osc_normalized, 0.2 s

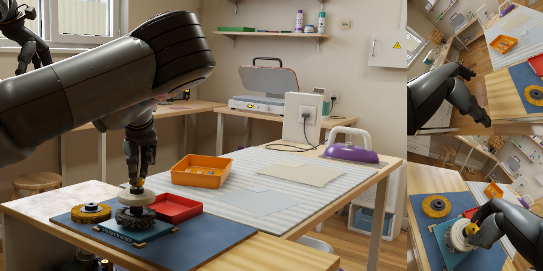R 581 -226 987, -1 -1 -100, 97 23 -1, 28, tips 17 23 123, 25 67 124, 6 67 125, -14 43 56. L 616 74 1192, 0 0 -100, -100 0 0, 96, tips 17 13 122, 29 -106 123, 6 -107 125, -18 -107 121. Camera -351 -668 1291, 94 29 -19, 30 -95 4

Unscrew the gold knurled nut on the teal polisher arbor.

[-0.005, 0.003, -0.005, 0.009, -0.005, 0.443, 0.73, 0.000, 0.000, 0.000, 0.000, 0.000, 0.000, 0.000, 0.000, 0.000, 0.000, 0.000, 0.000, 0.000, 0.000, 0.000, 0.000, 0.000, 0.000, -1.00, 0.000, 0.000, 0.000, 0.000, 0.000, 0.000, 0.000, 0.000, 0.000, 0.000, 0.000, 0.000]
